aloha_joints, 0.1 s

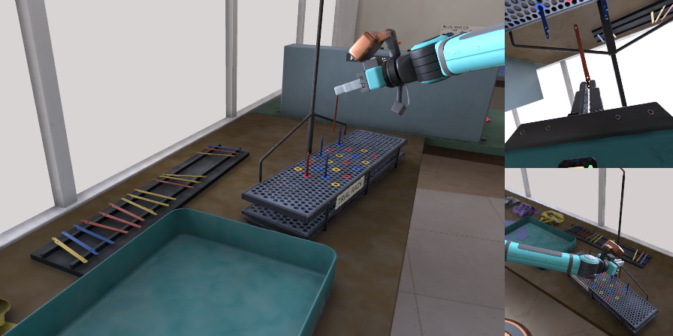R joints 31 -2 109 70 38 -83, 743 -257 230, 90 14 -42, -14 99 3, 5. Base. Camera 189 600 438, 65 -65 -39, -70 -72 2
[0.538, -0.043, 1.896, 1.225, 0.662, -1.448, 0.05, 0.000, 0.000, 0.000]

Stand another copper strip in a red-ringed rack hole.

[0.538, -0.027, 1.948, 1.312, 0.638, -1.567, 0.06, 0.000, 0.000, 0.000]
